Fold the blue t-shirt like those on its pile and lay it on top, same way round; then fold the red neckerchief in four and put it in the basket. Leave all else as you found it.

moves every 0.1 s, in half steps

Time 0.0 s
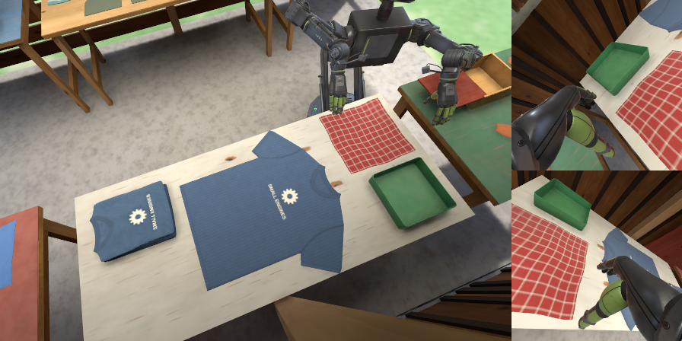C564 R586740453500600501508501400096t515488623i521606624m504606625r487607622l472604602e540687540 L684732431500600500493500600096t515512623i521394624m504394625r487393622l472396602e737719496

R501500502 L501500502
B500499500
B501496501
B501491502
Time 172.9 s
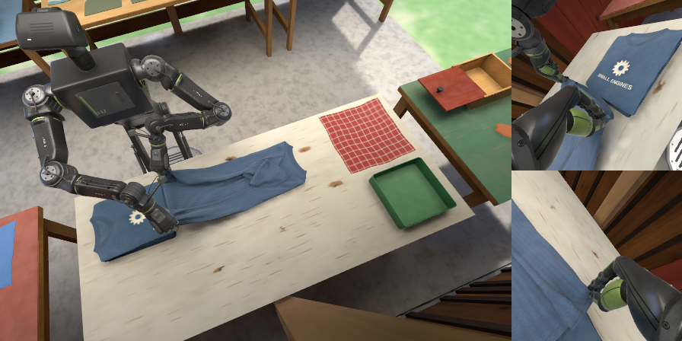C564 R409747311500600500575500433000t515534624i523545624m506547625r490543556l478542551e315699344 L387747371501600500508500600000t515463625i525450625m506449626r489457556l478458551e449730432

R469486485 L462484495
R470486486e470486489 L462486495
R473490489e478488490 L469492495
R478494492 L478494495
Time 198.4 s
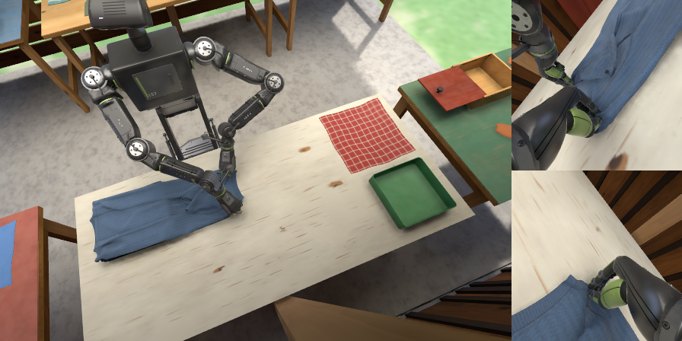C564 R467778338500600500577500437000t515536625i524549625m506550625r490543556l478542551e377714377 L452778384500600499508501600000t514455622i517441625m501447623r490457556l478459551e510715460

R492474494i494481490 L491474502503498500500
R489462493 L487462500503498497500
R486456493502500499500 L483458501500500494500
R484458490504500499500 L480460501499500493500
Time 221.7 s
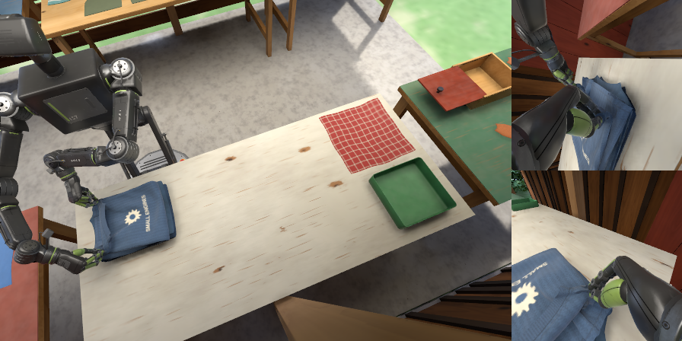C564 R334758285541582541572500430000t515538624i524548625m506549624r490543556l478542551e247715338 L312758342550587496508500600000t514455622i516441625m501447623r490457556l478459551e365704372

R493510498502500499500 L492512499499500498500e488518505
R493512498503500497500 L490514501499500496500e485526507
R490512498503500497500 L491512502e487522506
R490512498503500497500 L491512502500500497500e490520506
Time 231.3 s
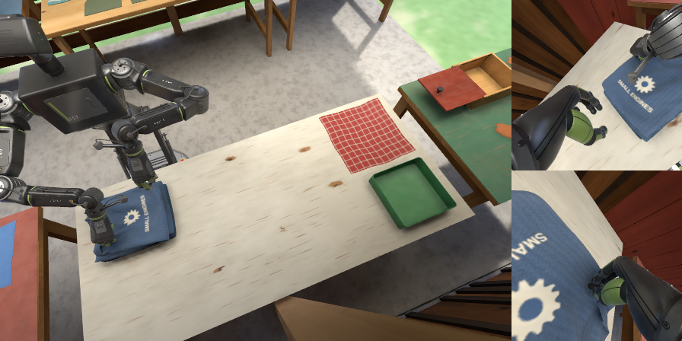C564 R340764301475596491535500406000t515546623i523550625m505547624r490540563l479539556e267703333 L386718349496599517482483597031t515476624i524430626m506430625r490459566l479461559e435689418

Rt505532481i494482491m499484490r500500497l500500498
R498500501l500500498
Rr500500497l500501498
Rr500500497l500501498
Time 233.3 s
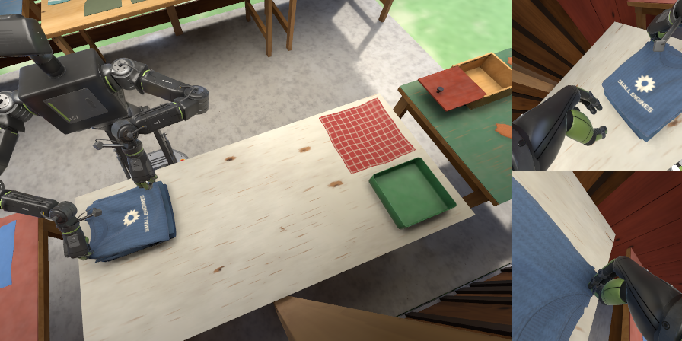C564 R317765287476597491536500407000t516547622i525549625m506546624r490543556l478542551e246701334 L386718349496599517482483597031t515476624i524430626m506430625r490459566l479461559e435689418

R463492481
R465490483
R463484484502500496500
R464476486503500495500e465482506
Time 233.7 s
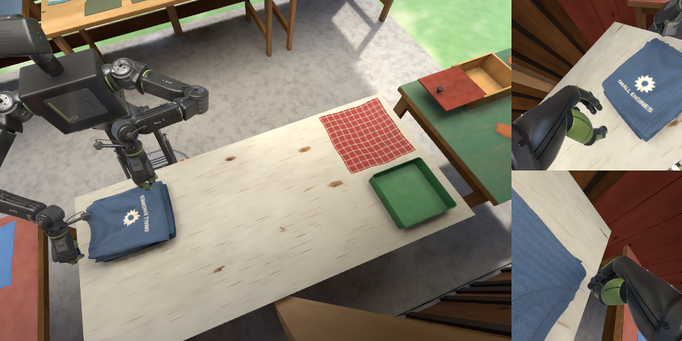C564 R309762283478597492535500407000t516547622i525549625m506546624r490543556l478542551e239700335 L386718349496599517482483597031t515476624i524430626m506430625r490459566l479461559e435689418

R468470487502500493500e471476503
R477466491503500495500
R487464498503500495500t502519491i496489495m499493495r500500501
R498464504506502495500t502515493i496491496m500495496r500501499l500500499
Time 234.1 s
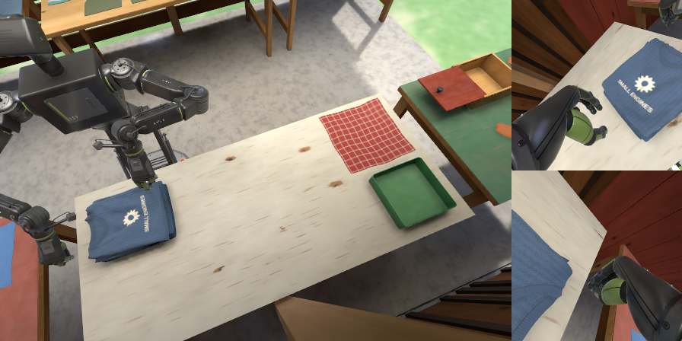C564 R305754282482598494535501406000t515549622i525549625m504544623r490543556l478542551e234695336 L386718349496599517482483597031t515476624i524430626m506430625r490459566l479461559e435689418

R502460509508502494500t501511494i497493497m500497497r500501498l500501498
R505460512508500494500t501506496i497495498m501499499
R504458515508500494500t499498500i499498500m500502502r499501498l500501498
R506458516508500494500t498495501i500499500m501504502r499500500l500499501
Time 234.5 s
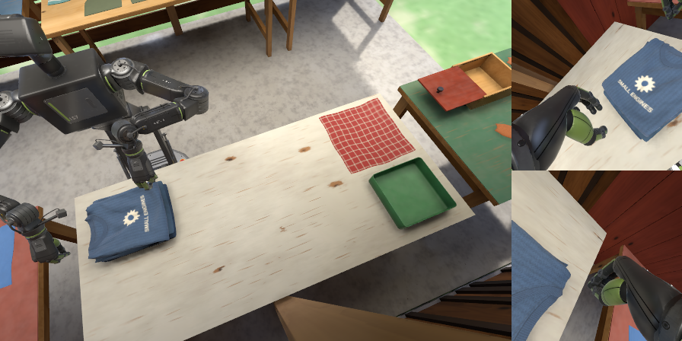C564 R306745284487599500535505406000t516548621i525551626m505545623r490544554l478543549e232692336 L386718349496598517482483597031t515476624i524430626m506430625r490459566l479461559e435689418

R506458519508500494500i500499500m500504502r500499503l501498503
R508460519509500495500m500504502r500498504l501498504
R508464519509500495500t498497500r500498504l501499504
R510466518507500496500r500499503l501499503
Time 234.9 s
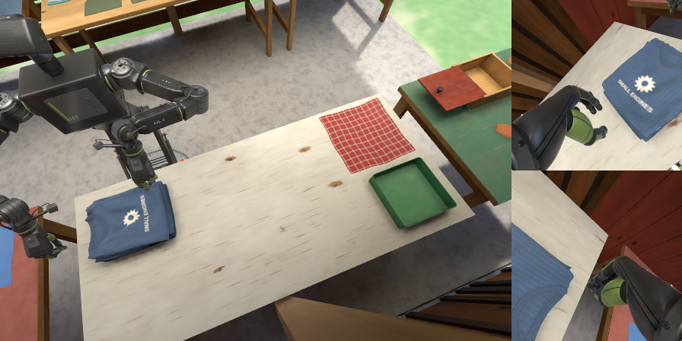C564 R308737288491599506535509407000t516547621i526551626m505546623r490542558l478541553e231689336 L386718349496599517482483597031t515476624i524430626m506430625r490459566l479461559e435689418

R511466519506500498500
R515468521506500498500t498496501e507482496
R517470523506502498500i500499500m499505503r500500501e507480496
R518470524506502498500t499496501i499500500
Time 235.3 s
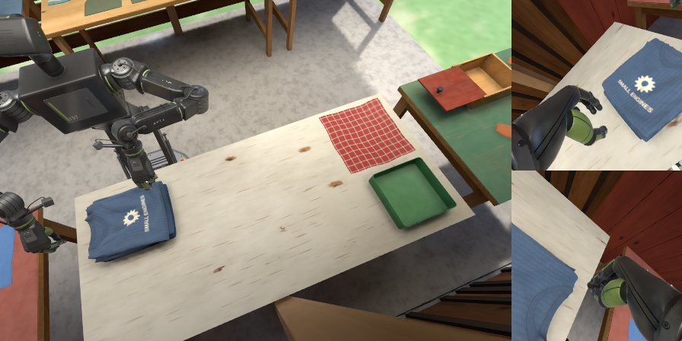C564 R311729293493599511535512407000t516546621i526551626m505546623r490542560l479540554e233685335 L386718349496599517482483597031t515476624i524430626m506430625r490459566l479461559e435689418

R519472526507500499500i500501500
R519472526506500498500t499496500i500501500
R517478523506500498500
R514484517504500499500
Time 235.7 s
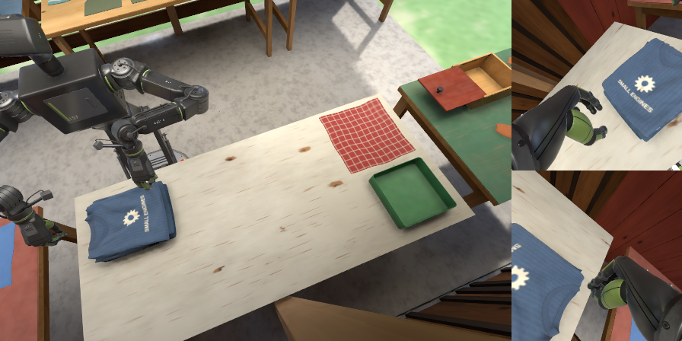C564 R315724298494599515535516408000t515544620i525549625m504547625r490542560l479540554e235683334 L386718349496599517482483597031t515476624i524430626m506430625r490459566l479461559e435689418

R510488512503500500500i501502501
R506494510502500499500
hold
Rt500504499i499498500m500498499l500500501
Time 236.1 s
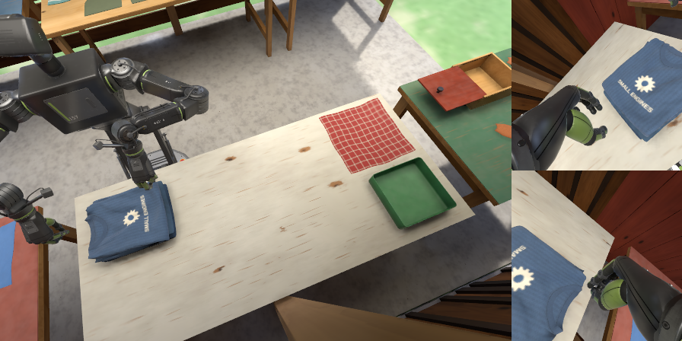C564 R317723299494599516535517408000t515543621i526551626m504550626r490542560l479540554e237682334 L386718349496599517482483597031t515476624i524430626m506430625r490459566l479461559e435689418

R498500501t502518493i497490496m499491495
Rt504530484i494484492m499485490r500500499l500500499
Rt503524487i495487493m500488492r500501497l501501498
Rt502511495i498493497m500495497 B500503500
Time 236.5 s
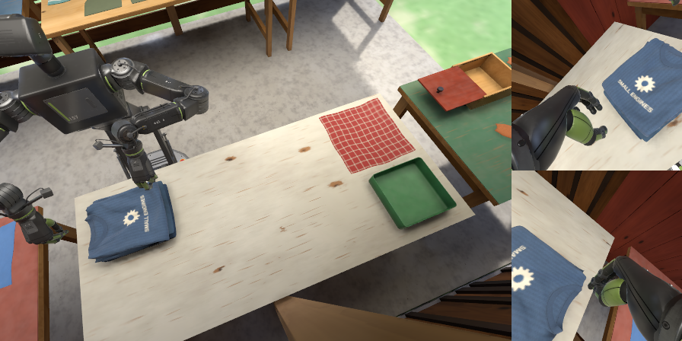C564 R317723299494599516535517408000t518552618i527548624m507546623r490542559l479541554e236682334 L386718349496599517482483597031t515476624i524430626m506430625r490459566l479461559e435689418

Rt499501498i500495499m497498499r500501497l500501498 B500507500
Rt496493501i499502501m497502502l500501498 B500512500
Rt498489503i500504501m501505503r500501498 L503500503500500500500 B501516500
Ri500503501r500500499 B501520500
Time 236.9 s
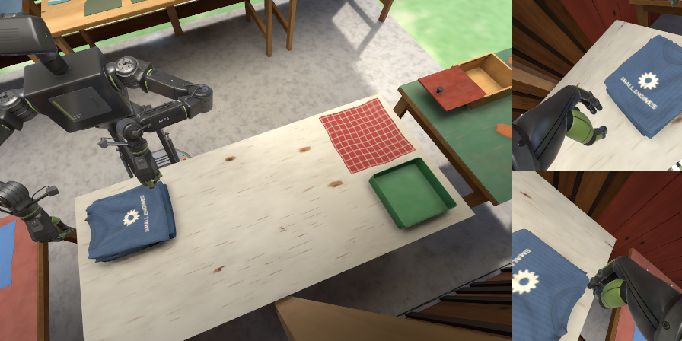C564 R322723301494599516535517408000t515550618i526550625m504546624r490543556l478542551e241682335 L392718351497598517482483597031t515476624i524430626m506430625r490459566l479461559e439689420

Rr500499502l501499501 B500523500
Rl501499502 B500526500
Rr500499503l500499503 B501530500
Rt497492502l500499502 B501534500
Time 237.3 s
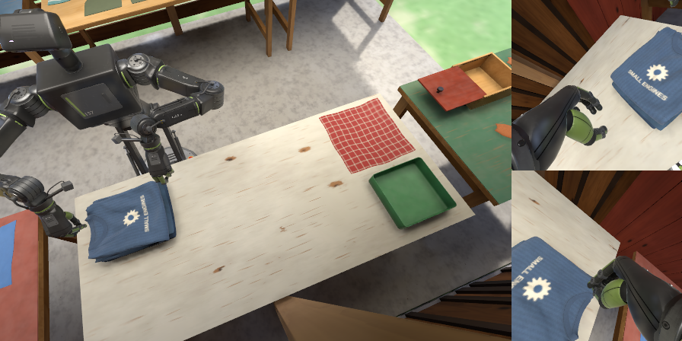C564 R333723305494599516535517408000t516549618i526551626m504546624r490542559l478541554e252682339 L403718355497598517482483597031t515476624i524430626m506430625r490459566l479461559e450689423

B501537500
Rr500500501 L503502503 B501540500
B501544500
Ri501501500 B501547500
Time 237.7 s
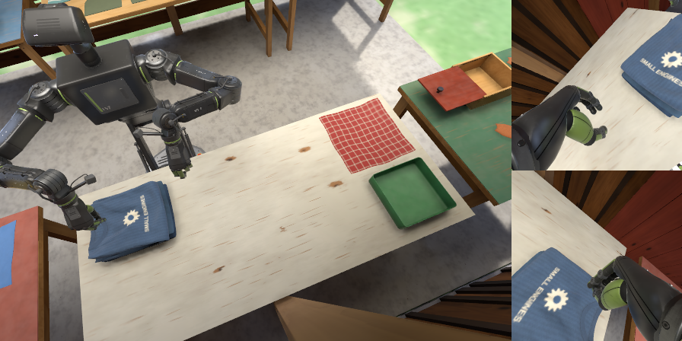C564 R351723311494599516535517408000t516548618i526551626m504546624r490542560l478540554e268682345 L420718361497598517482483597031t515476624i524430626m506430625r490459566l479461559e467689429

Rt496484504i501503501m500506503r500499506l500499505 B501549501
Rt496485504 B501552501
Ri500501500 B501555500
Rt500495501i499499500m501500500 B502558500
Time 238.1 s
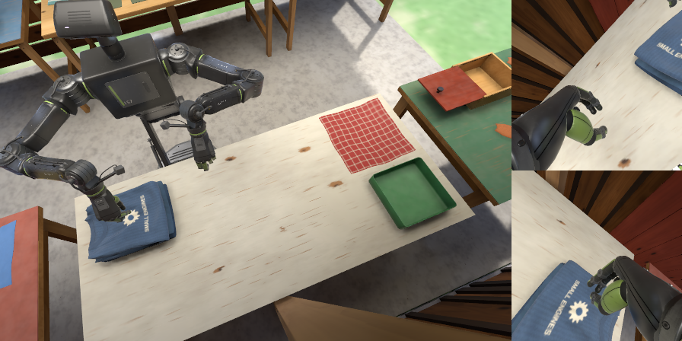C564 R373723319494599516535517408004t512534622i527553626m504552627r490541566l478539559e290682353 L442718369496598517482483597031t515476624i524430626m506430625r490459566l479461559e488689437

Rt501498501i499498499 B502560500
Ri499499500m501499499 B502562500
Rt502501500i498496499m500497498l501500500 B501562500
Rt503516495i496490496m499490494r500500498l501500498 B501564500
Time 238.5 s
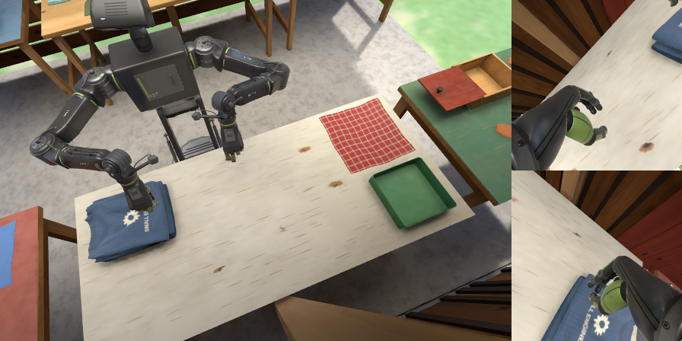C564 R399723328494599516535517408003t514533622i525551626m505550625r490541566l479539559e315682361 L468718378496598517482483597031t515476624i524430626m506430625r490459566l479461559e514689446

Rt505529487i494483492m499485490r500500497 B501565500
Rt505531485i495484491m499485490l501500497 B502566500
Rt503519491i497489494m500492494r500500497l501501497 B502567501
Rt502510496i501492497m499496498r500500497 B502569501
